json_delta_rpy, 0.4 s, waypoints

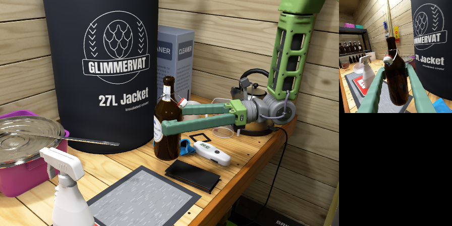R 659 16 209, 72 68 -10, 69 -73 0, 75. Camera 212 603 584, 54 -72 -43, -79 -61 3

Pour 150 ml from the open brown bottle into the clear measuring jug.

{"arm": {"position": {"x": -15.6, "y": -76.9, "z": 19.3}, "rotation": {"roll": 4.6, "pitch": 7.7, "yaw": -11.1}, "grip": 0.40}}
